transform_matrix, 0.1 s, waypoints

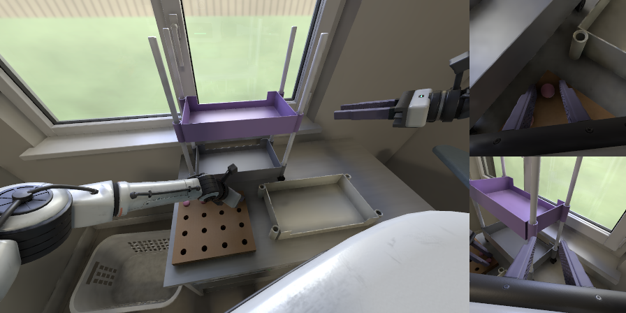R 399 -513 1143, 85 31 -42, 34 -94 0, 44. L 472 -196 795, 26 -48 -84, -88 -47 0, 44. Base. Head -25 44. Camera 144 -35 1374, 65 -31 -69, -42 -91 0
right matrix: 0.394 0.343 0.853 0.399 0.143 -0.939 0.311 -0.513 0.908 -0.001 -0.419 1.143; gripper: 0.044
left matrix: 0.396 -0.882 0.255 0.472 -0.738 -0.471 -0.483 -0.196 0.546 0.003 -0.838 0.795; gripper: 0.044
base: 0.000 0.000 0.000
head: -0.438 0.767

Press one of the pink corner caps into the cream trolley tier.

right matrix: 0.394 0.344 0.853 0.399 0.143 -0.939 0.312 -0.513 0.908 -0.001 -0.419 1.144
left matrix: 0.400 -0.878 0.262 0.472 -0.739 -0.478 -0.474 -0.195 0.542 -0.004 -0.841 0.794; gripper: 0.004
head: -0.449 0.763
